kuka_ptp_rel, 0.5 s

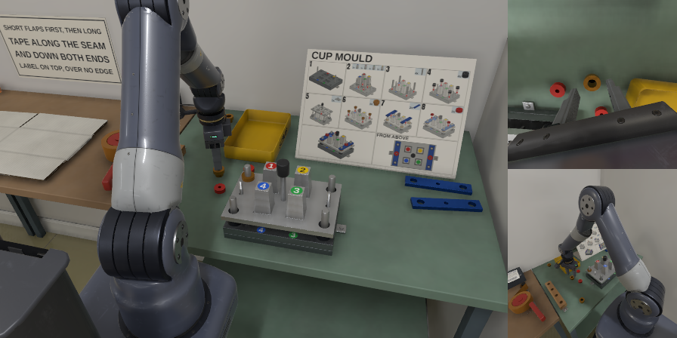R joints -8 42 89 0 49 76, 511 63 53, 0 0 -100, 92 38 0, 47. Torso joints 526. Base. Camera -297 -297 681, 76 24 -61, 27 -96 -5

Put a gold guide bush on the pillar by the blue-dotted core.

PTP_REL {A1 -0.04, A2 2.87, A3 0.58, A4 -0.01, A5 -3.46, A6 0.06}
